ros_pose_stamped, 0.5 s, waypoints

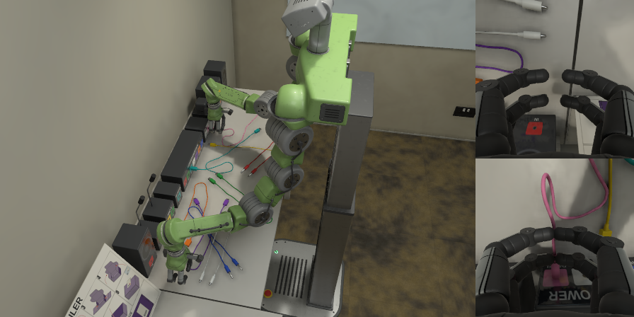R 493 -358 885, -7 1 -100, 1 100 1, 0, tips 19 -7 132, 18 6 132, -18 8 131, -18 -8 131. L 393 471 925, 1 0 -100, -1 100 0, 14, tips 18 15 131, 18 -15 130, -18 -15 131, -18 15 131. Base. Camera -37 1173 2249, 20 -69 -70, -97 -24 -4
right_pose: {position: {x: 0.4928, y: -0.3583, z: 0.8853}, orientation: {x: -0.006, y: -0.999, z: -0.003, w: 0.035}}
right_gripper: {position: 0.0000}
right_thumb: {thumb_x: 0.0189, thumb_y: -0.0069, thumb_z: 0.1316}
right_index: {index_x: 0.0184, index_y: 0.0060, index_z: 0.1320}
right_middle: {middle_x: -0.0184, middle_y: 0.0078, middle_z: 0.1306}
right_ring: {ring_x: -0.0184, ring_y: -0.0084, ring_z: 0.1306}
left_pose: {position: {x: 0.3934, y: 0.4706, z: 0.9253}, orientation: {x: -0.003, y: 1.000, z: -0.002, w: 0.003}}
left_gripper: {position: 0.0140}
left_thumb: {thumb_x: 0.0184, thumb_y: 0.0153, thumb_z: 0.1308}
left_index: {index_x: 0.0184, index_y: -0.0147, index_z: 0.1305}
left_middle: {middle_x: -0.0184, middle_y: -0.0152, middle_z: 0.1307}
left_ring: {ring_x: -0.0184, ring_y: 0.0153, ring_z: 0.1306}
base: {forward: 0.0000, left: 0.0000, turn_left: 0.000}

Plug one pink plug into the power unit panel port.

right_pose: {position: {x: 0.5077, y: -0.3595, z: 0.8914}, orientation: {x: -0.004, y: -1.000, z: 0.000, w: 0.029}}
right_thumb: {thumb_x: 0.0188, thumb_y: 0.0110, thumb_z: 0.1167}
right_index: {index_x: 0.0184, index_y: -0.0210, index_z: 0.1090}
right_middle: {middle_x: -0.0184, middle_y: -0.0171, middle_z: 0.1107}
right_ring: {ring_x: -0.0184, ring_y: 0.0168, ring_z: 0.1107}
left_pose: {position: {x: 0.3957, y: 0.4706, z: 0.9242}, orientation: {x: -0.003, y: 1.000, z: -0.002, w: 0.000}}
left_gripper: {position: 0.0146}
left_thumb: {thumb_x: 0.0184, thumb_y: 0.0156, thumb_z: 0.1305}
left_index: {index_x: 0.0184, index_y: -0.0154, index_z: 0.1304}
left_middle: {middle_x: -0.0184, middle_y: -0.0151, middle_z: 0.1308}
left_ring: {ring_x: -0.0184, ring_y: 0.0158, ring_z: 0.1302}
base: {forward: 0.0001, left: 0.0000, turn_left: 0.000}
